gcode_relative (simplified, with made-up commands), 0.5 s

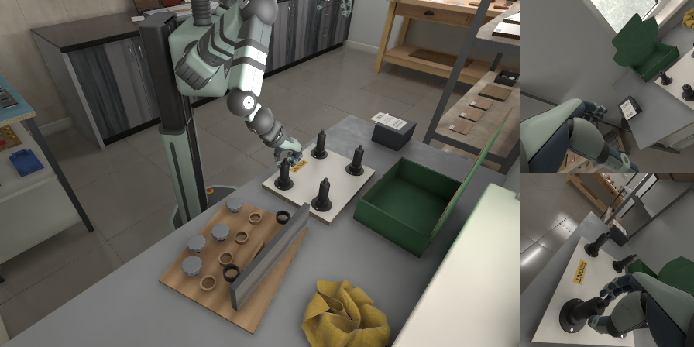R 367 -387 105, -4 2 -100, 89 46 -2, 30, tips 13 16 105, 21 60 105, 5 57 106, -9 36 47. L 491 42 423, 0 1 -100, -91 41 1, 81, tips 13 10 103, 18 -89 104, 3 -89 105, -11 -90 102. Base. Camera 358 -1107 669, -7 76 -65, 100 9 0

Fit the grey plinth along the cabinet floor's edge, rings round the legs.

T1 G91 G1 X0.1 Y-0.1 Z29.9 A0.0 B0.0 C0.0 S60.4
T1 M100 (thumb) -0.2 -9.4 0.1
T1 M100 (index) -1.1 13.0 0.1
T1 M100 (middle) 0.0 12.7 -0.9
T1 M100 (ring) 0.1 -1.5 6.6
T2 G91 G1 X-0.3 Y0.3 Z0.1
